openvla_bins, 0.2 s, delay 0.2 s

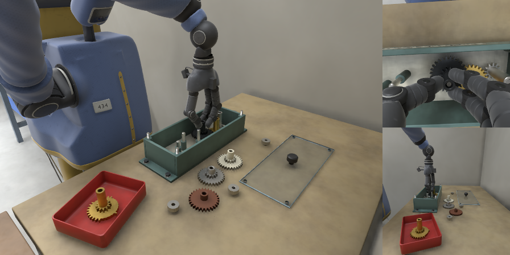R 34 -20 846, 0 88 48, 75 -31 58, 5, tips 0 -14 176, 15 13 177, -15 14 177. Base. Camera 1283, 0 -88 -48

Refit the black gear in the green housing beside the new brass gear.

129 127 127 128 128 128 25 128 126 128 128 130 128 128 130 128 128 128 128
